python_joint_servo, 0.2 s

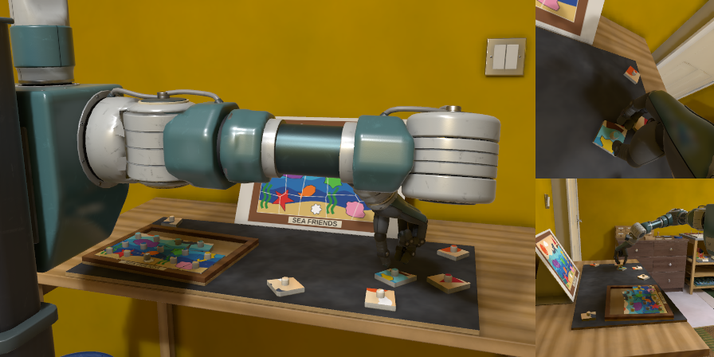R joints 90 93 -104 122 46 -67 77, 436 -425 55, -1 -1 -100, 80 -60 0, 25, tips 15 27 124, 23 67 125, 6 67 126, -10 40 66, -21 39 59. Torso joints 604. Base. Camera -539 -505 432, 92 31 -23, 31 -95 -2
arm.servo_j([1.575, 1.622, -1.814, 2.123, 0.797, -1.173, 1.349])
arm.gripper.move(0.025)
arm.move_thumb(0.015, 0.027, 0.124)
arm.move_index(0.023, 0.067, 0.125)
arm.move_middle(0.006, 0.067, 0.126)
arm.move_ring(-0.010, 0.040, 0.066)
arm.move_little(-0.021, 0.039, 0.059)
torso.move(0.604)
base.move(0.000, 0.000, 0.000)

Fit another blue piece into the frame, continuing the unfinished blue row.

arm.servo_j([1.581, 1.609, -1.796, 2.159, 0.801, -1.202, 1.354])
arm.move_middle(0.007, 0.067, 0.126)
